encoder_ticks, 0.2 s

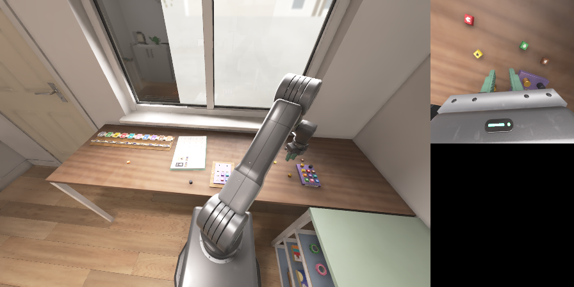R joints 35 58 69 0 53 -57, 513 -392 66, 0 1 -100, 38 -93 -1, 30. Torso joints 434. Base. Camera -87 6 739, 71 7 -70, 10 -100 0
2442,2705,2834,2051,2655,1400,30,434,0,0,2048

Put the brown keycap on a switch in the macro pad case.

2472,2760,2707,2046,2722,1470,30,434,0,0,2048
